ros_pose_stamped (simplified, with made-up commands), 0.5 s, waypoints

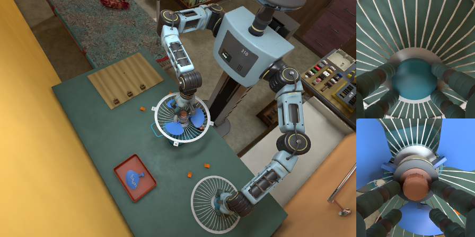R 451 40 243, 0 0 -100, 96 -27 0, 33, tips 18 -24 131, 19 25 131, -19 24 131, -19 -25 131. L 533 490 64, 0 0 -100, 72 70 0, 37, tips 19 25 131, 19 -28 131, -19 -28 131, -19 26 132. Base. Camera 776 299 971, -34 -28 -89, -79 60 11
right_pose: {position: {x: 0.4508, y: 0.0404, z: 0.2435}, orientation: {x: 0.797, y: 0.604, z: 0.000, w: 0.001}}
right_gripper: {position: 0.0332}
right_thumb: {thumb_x: 0.0184, thumb_y: -0.0245, thumb_z: 0.1313}
right_index: {index_x: 0.0186, index_y: 0.0249, index_z: 0.1310}
right_middle: {middle_x: -0.0186, middle_y: 0.0241, middle_z: 0.1308}
right_ring: {ring_x: -0.0186, ring_y: -0.0246, ring_z: 0.1305}
left_pose: {position: {x: 0.5335, y: 0.4902, z: 0.0639}, orientation: {x: 0.389, y: 0.921, z: 0.000, w: 0.001}}
left_gripper: {position: 0.0370}
left_thumb: {thumb_x: 0.0187, thumb_y: 0.0251, thumb_z: 0.1315}
left_index: {index_x: 0.0186, index_y: -0.0281, index_z: 0.1312}
left_middle: {middle_x: -0.0186, middle_y: -0.0280, middle_z: 0.1309}
left_ring: {ring_x: -0.0186, ring_y: 0.0262, ring_z: 0.1315}
base: {forward: 0.0000, left: 0.0000, turn_left: 0.000}

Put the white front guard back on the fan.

right_pose: {position: {x: 0.4503, y: 0.0383, z: 0.2646}, orientation: {x: 0.797, y: 0.604, z: 0.000, w: 0.001}}
right_gripper: {position: 0.0184}
right_thumb: {thumb_x: 0.0184, thumb_y: -0.0184, thumb_z: 0.1313}
right_index: {index_x: 0.0186, index_y: 0.0139, index_z: 0.1310}
right_middle: {middle_x: -0.0186, middle_y: 0.0137, middle_z: 0.1309}
right_ring: {ring_x: -0.0186, ring_y: -0.0143, ring_z: 0.1314}
left_pose: {position: {x: 0.5337, y: 0.4899, z: 0.0731}, orientation: {x: 0.389, y: 0.921, z: 0.000, w: 0.001}}
left_gripper: {position: 0.0125}
left_thumb: {thumb_x: 0.0187, thumb_y: 0.0187, thumb_z: 0.1298}
left_index: {index_x: 0.0186, index_y: -0.0171, index_z: 0.1283}
left_middle: {middle_x: -0.0186, middle_y: -0.0166, middle_z: 0.1290}
left_ring: {ring_x: -0.0186, ring_y: 0.0148, ring_z: 0.1288}
base: {forward: -0.0001, left: 0.0002, turn_left: 0.000}
